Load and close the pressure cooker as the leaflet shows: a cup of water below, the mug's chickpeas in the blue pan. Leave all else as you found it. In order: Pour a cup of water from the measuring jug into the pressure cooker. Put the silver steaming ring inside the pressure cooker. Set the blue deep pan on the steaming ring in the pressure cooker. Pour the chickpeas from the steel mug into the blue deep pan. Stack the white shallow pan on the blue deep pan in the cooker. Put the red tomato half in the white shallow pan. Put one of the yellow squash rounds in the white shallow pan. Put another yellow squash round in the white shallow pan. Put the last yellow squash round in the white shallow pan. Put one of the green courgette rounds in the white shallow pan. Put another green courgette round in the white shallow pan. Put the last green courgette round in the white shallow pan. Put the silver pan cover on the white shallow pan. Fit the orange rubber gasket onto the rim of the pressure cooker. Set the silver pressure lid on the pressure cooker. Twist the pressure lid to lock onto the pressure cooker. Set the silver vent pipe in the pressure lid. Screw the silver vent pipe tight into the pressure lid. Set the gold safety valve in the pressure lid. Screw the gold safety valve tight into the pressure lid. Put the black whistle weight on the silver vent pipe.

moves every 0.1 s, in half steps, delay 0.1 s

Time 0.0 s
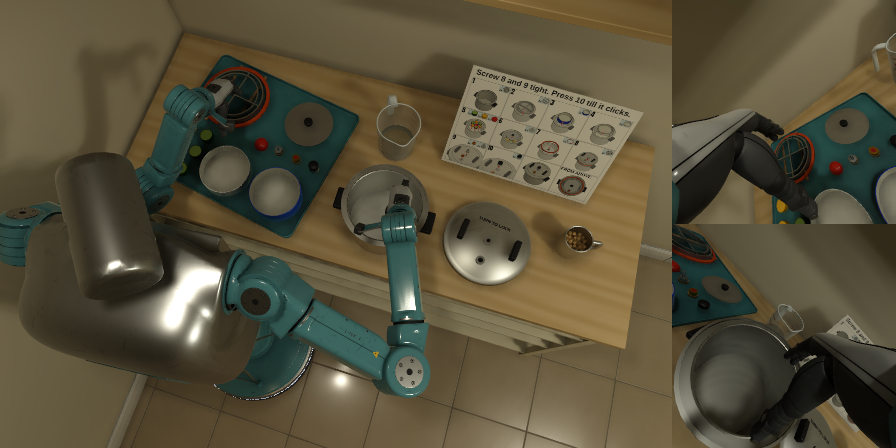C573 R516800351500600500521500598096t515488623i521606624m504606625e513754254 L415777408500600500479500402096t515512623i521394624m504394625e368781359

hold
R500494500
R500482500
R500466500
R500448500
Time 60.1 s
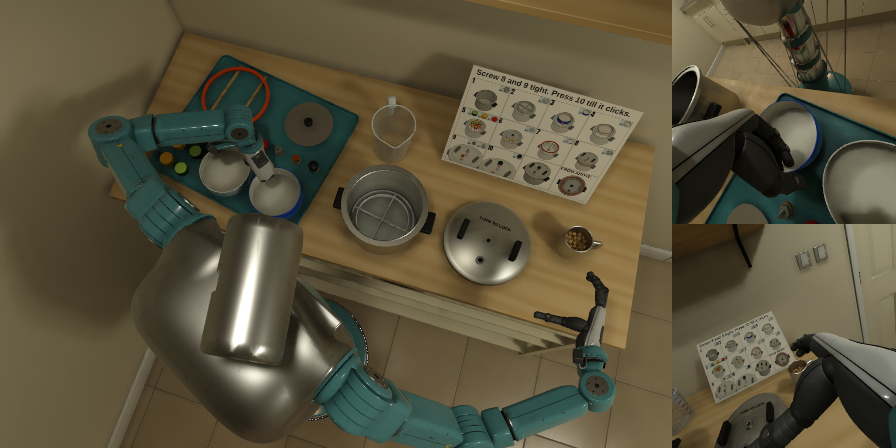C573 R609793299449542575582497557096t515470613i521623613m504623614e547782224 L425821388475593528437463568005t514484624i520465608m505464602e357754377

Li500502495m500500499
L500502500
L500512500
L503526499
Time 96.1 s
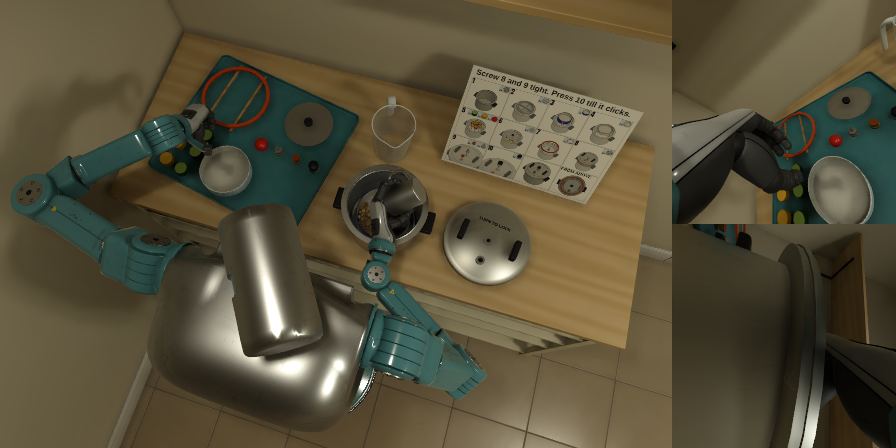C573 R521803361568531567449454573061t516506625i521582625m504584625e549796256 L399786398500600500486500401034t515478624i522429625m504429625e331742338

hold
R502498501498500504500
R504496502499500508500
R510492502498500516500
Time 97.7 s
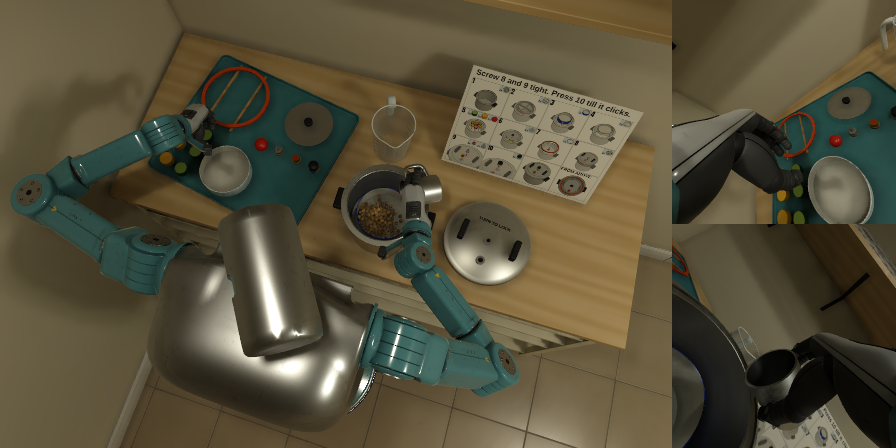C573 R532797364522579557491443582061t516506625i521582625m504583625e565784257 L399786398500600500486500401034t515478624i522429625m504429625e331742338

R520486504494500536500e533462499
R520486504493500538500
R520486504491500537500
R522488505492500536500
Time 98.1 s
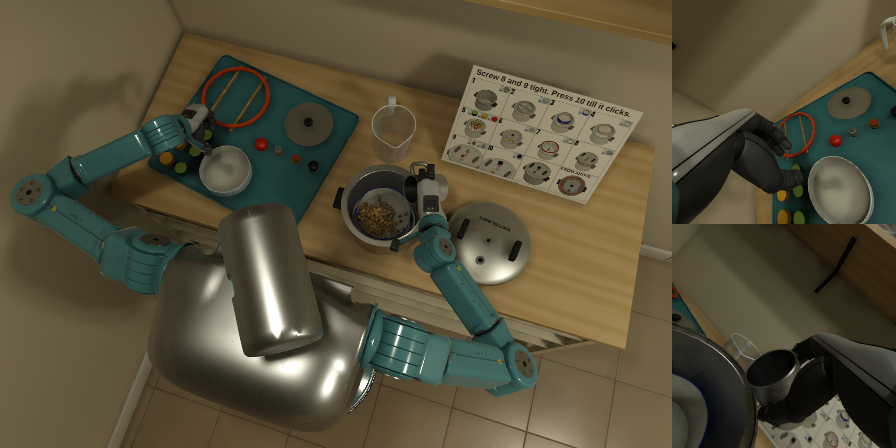C573 R534795364502585553504447585061t516506625i521582625m504583625e570778256 L399785398500600500486500401034t515478624i522429625m504429625e331742338

R522490505494500536500
R522490505494500536500
R522492505492500536500
R520492504493500532500
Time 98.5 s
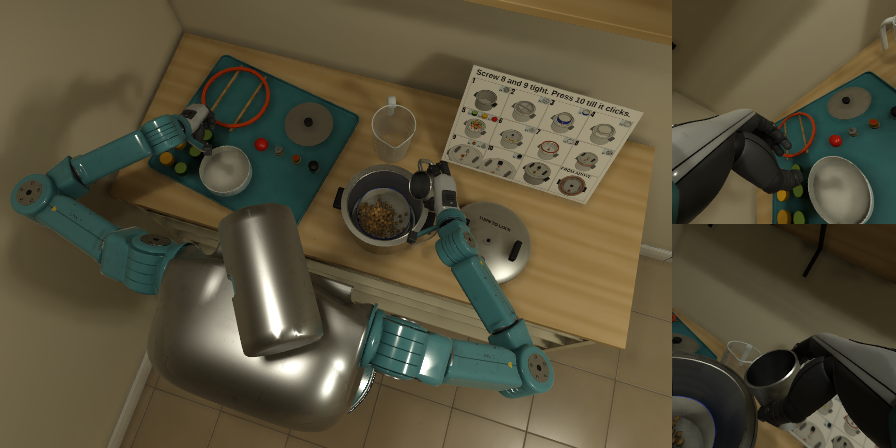C573 R538793365480585548518455587061t516506625i521582625m504584625e575770255 L399786398500600500486500401034t515478624i522429625m504429625e331742338

R516494502495500528500
R512496503496500520500
R508498501497500512500
hold
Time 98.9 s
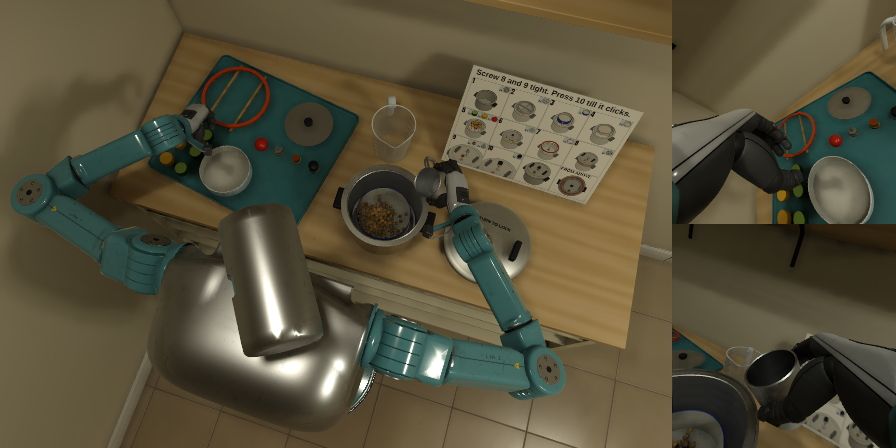C573 R541792366464582545525462589061t516506625i521582625m504584625e578764254 L399786398500600500486500401034t515478624i522429625m504429625e331742338

hold
R500498500
hold
R502500501500502500500
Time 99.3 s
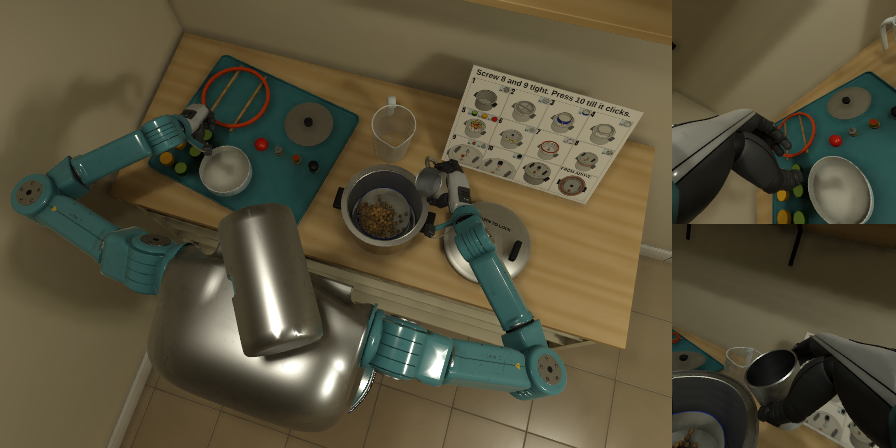C573 R541791366463582545526463589061t516506625i521582625m504584625e579764254 L399786398500600500486500401034t515478624i522429625m504429625e331742338

R508504497501506503500
R518506492503510503500
R529510488504516506500
R540516486506522507500
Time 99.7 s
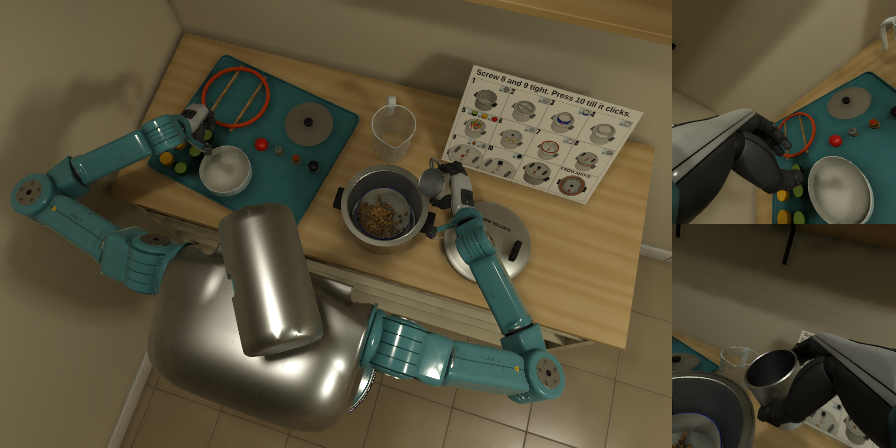C573 R544792365464580548531462587061t516506625i521582625m504584625e578764252 L399786398500600500486500401034t515478624i522429625m504429625e331742338

R553520483509528510500
R560524480511532511500
R565526479510534513500
R567526478510536513500
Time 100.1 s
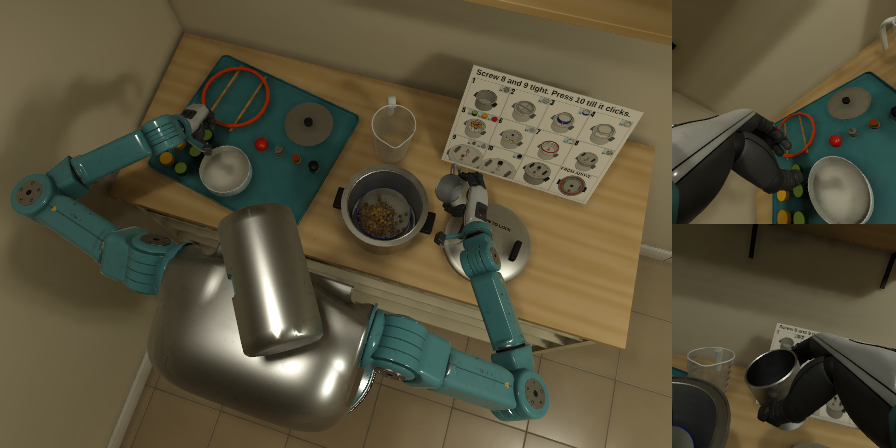C573 R555796361469574559551460576061t516506625i521582625m504584625e572771244 L399786398500600500486500401034t515478624i522429625m504429625e331742338

R566524477511536511500
R565524479511536511500
R564524481511536511500
R565526479510536513500
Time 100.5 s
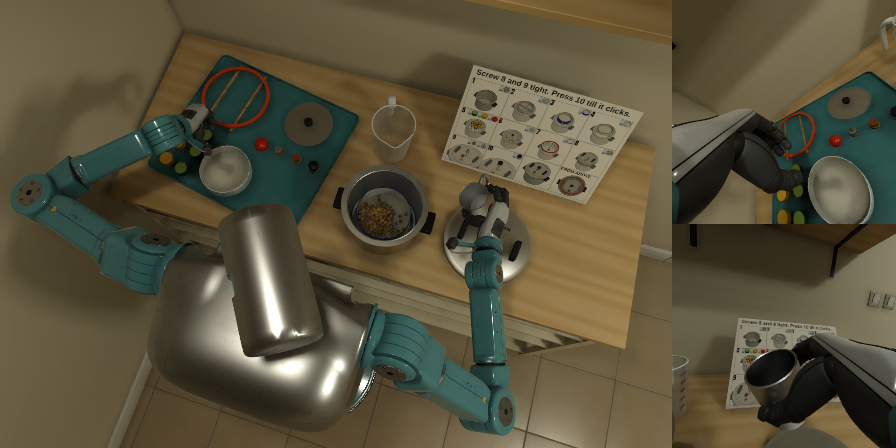C573 R570801357480567572572461557061t516507625i521582625m504584625e559783237 L399785398500600500486500401034t515478624i522429625m504429625e331742338

R563526478510536513500e436546502
R563524478511536511500e439542512
R564524481511536511500
R564524481510536513500
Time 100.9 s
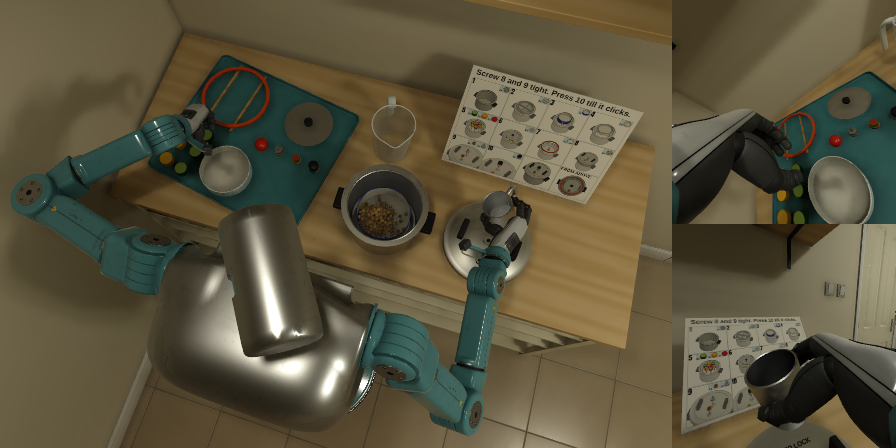C573 R584806353494560580587464533061t516507625i521582625m504584625e546793237 L399785398500600500486500401034t515478624i522429625m504429625e331742338

R563524483510536513500
R563524483511536511500
R562524480511536511500
R562524480511536511500
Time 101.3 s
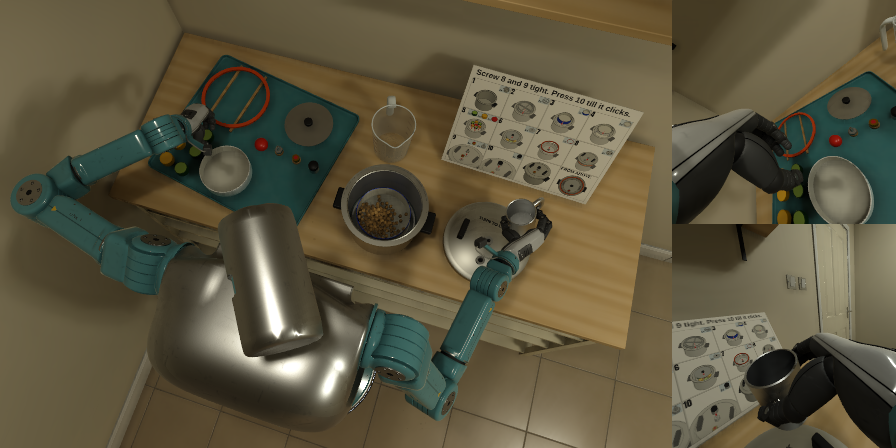C573 R598812349510554584596471507061t516507625i521582625m504584625e534800244 L399786398500600500486500401034t515478624i522429625m504429625e331742338

R563522483510536513500
R563522483510536513500
R563522483511536511500
R563524483511536511500i499476496m500486497e482506575
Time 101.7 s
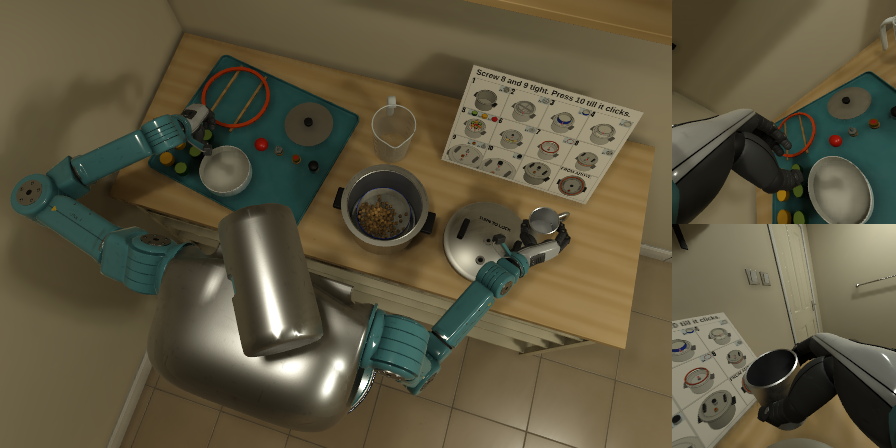C573 R612817345527549583596481480061t516507625i521582625m504584625e525805258 L399786398500600500486500401034t515478624i522429625m504429625e331742338

R563524483510536513500e491500579
R564522481510536513500
R563522483511536511500
R560524486509534510500
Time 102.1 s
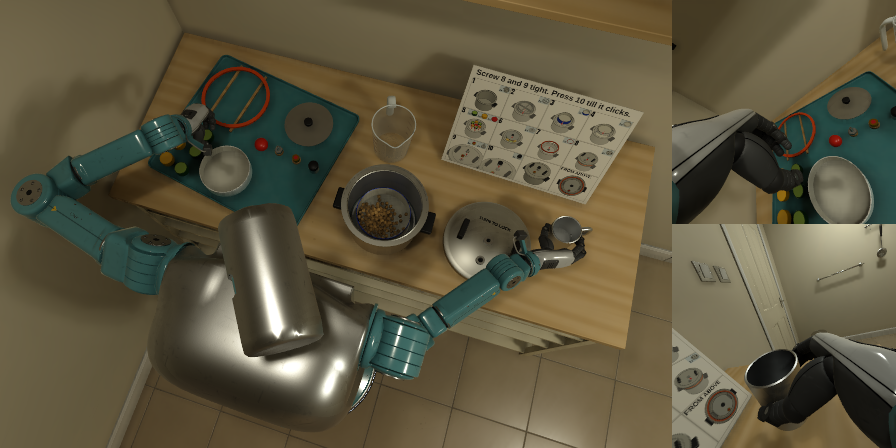C573 R626822341544546577589492455061t516506625i521582625m503583625e522805274 L399785398500600500486500401034t515478624i522429625m504429625e331742338

R546536489507526509500
R532546491504518506500
R518544494503510503500
R507530499
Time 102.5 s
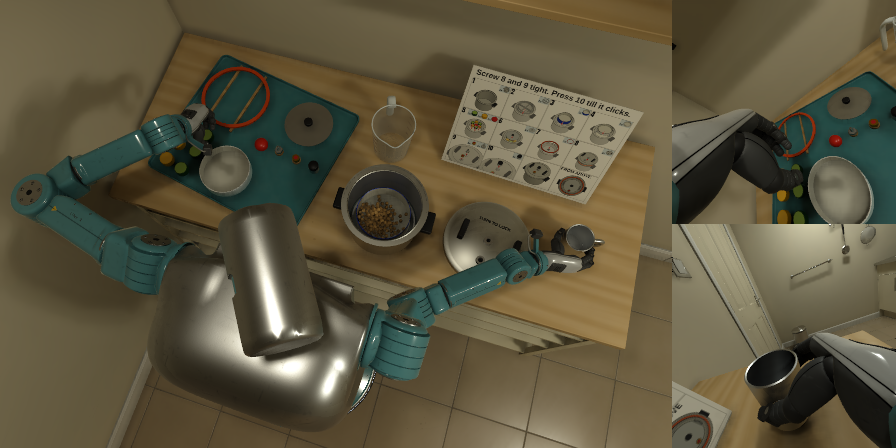C573 R636831339554545571580500440061t516506625i521582625m503583625e524800291 L399785398500600500486500401034t515478624i522429625m504429625e331742338

R501514498
R500504500
hold
hold
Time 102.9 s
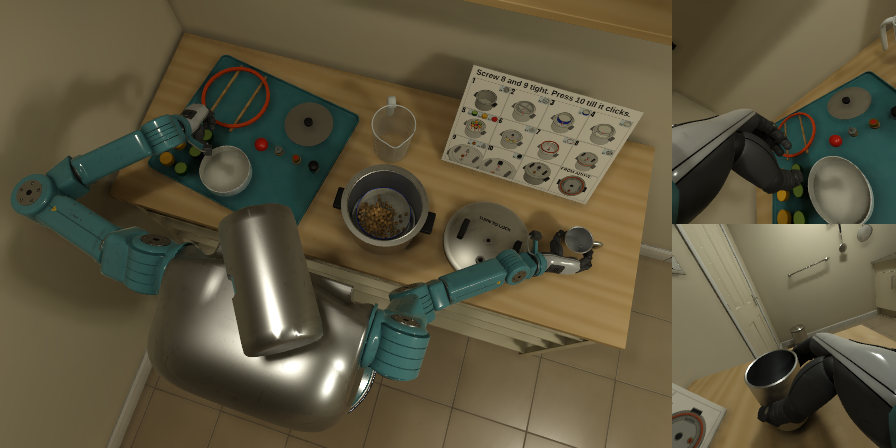C573 R636833339554545571580500440061t516506625i521582625m503583625e525800293 L399785398500600500486500401034t515478624i522429625m504429625e331742338

hold
R500502500
R498504499
R498506499
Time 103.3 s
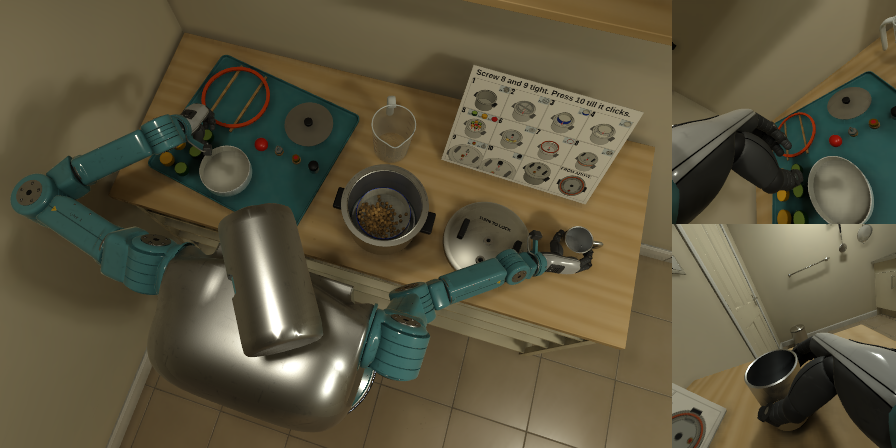C573 R636834339554545571580500440061t516506625i521582625m503583625e525800293 L399786398500600500486500401034t515478624i522429625m504429625e331742338

R501506498
R500508500
R500508500
R498510499
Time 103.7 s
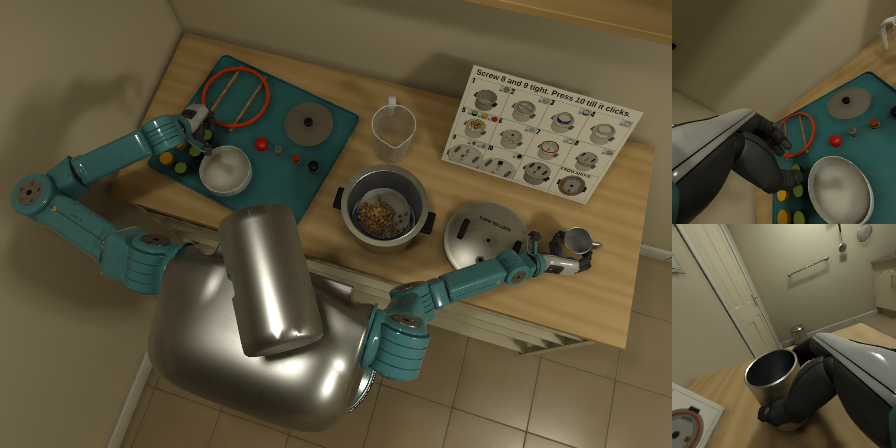C573 R636835339554545571580500439061t516506625i521582625m503583625e525799294 L399785398500600500486500401034t515478624i522429625m504429625e331742338

R500500500500500500500
hold
hold
hold
